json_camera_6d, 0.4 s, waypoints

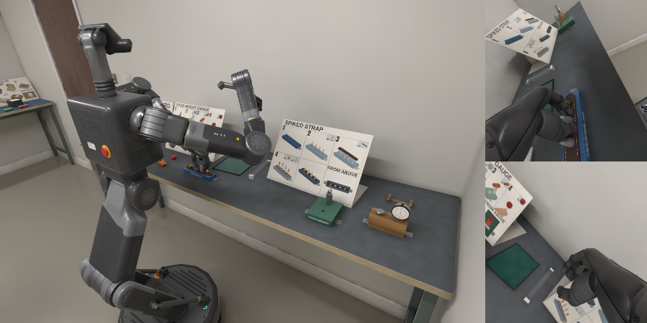R 32 -194 1249, 6 89 46, 36 -45 82, 24, tips 15 27 124, 24 66 125, 7 66 125, -10 40 66, -21 39 59. L -212 37 1407, 6 89 46, -96 -7 26, 14, tips 15 -32 125, 24 -60 126, 6 -62 125, -10 -42 56, -22 -41 51. Base. Camera 699, -7 -89 -45
{"right": {"position": [0.032, -0.194, 1.249], "rotation": [-0.931, -0.115, 0.347, 0.361, -0.446, 0.819], "gripper": 0.024, "thumb": [0.015, 0.027, 0.124], "index": [0.024, 0.066, 0.125], "middle": [0.007, 0.066, 0.125], "ring": [-0.010, 0.040, 0.066], "little": [-0.021, 0.039, 0.059]}, "left": {"position": [-0.212, 0.037, 1.407], "rotation": [-0.259, 0.456, -0.851, -0.964, -0.070, 0.256], "gripper": 0.014, "thumb": [0.015, -0.032, 0.125], "index": [0.024, -0.060, 0.126], "middle": [0.006, -0.062, 0.125], "ring": [-0.010, -0.042, 0.056], "little": [-0.022, -0.041, 0.051]}, "base": [0.000, 0.000, 0.000]}

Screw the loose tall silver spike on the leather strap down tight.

{"right": {"position": [0.032, -0.194, 1.249], "rotation": [-0.931, -0.115, 0.347, 0.361, -0.446, 0.819], "gripper": 0.024, "thumb": [0.015, 0.027, 0.124], "index": [0.024, 0.066, 0.125], "middle": [0.007, 0.066, 0.125], "ring": [-0.010, 0.040, 0.066], "little": [-0.022, 0.039, 0.059]}, "left": {"position": [-0.212, 0.036, 1.407], "rotation": [0.387, 0.400, -0.830, -0.920, 0.230, -0.318], "gripper": 0.023, "thumb": [0.015, -0.027, 0.124], "index": [0.024, -0.065, 0.126], "middle": [0.006, -0.065, 0.125], "ring": [-0.010, -0.040, 0.064], "little": [-0.021, -0.040, 0.057]}, "base": [0.000, 0.000, 0.000]}
